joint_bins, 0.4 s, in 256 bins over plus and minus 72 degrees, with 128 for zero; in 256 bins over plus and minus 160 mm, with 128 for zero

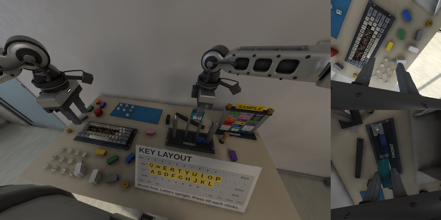R joints 101 17 -104 87 -79 80 -26, 461 -35 228, 0 0 -100, -100 -6 0, 21. L joints 120 94 -110 127 -86 99 -36, 300 380 260, 0 0 -100, -94 -35 0, 44. Torso joints 478. Base. Head 14 45. Camera 119 21 553, 68 18 -71, 25 -97 0

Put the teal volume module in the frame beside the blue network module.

127 128 127 128 127 127 128 0 128 128 128 128 128 128 128 102 128 128 128 128 128 128
